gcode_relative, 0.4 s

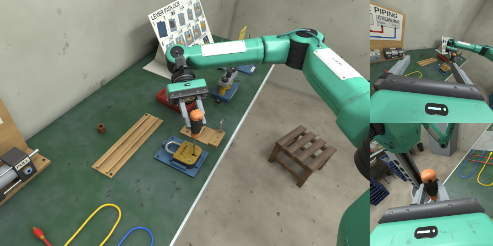R 453 -379 197, -45 80 -40, 89 46 -7, 32. L 506 68 316, 42 -90 -7, -89 -43 15, 110. Base. Camera 410 115 675, 10 -71 -70, -97 -21 7

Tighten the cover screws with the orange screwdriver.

T1 G91 G1 X-0.2 Y0.2 Z-7.0 A0.0 B0.0 C0.0 S0.0
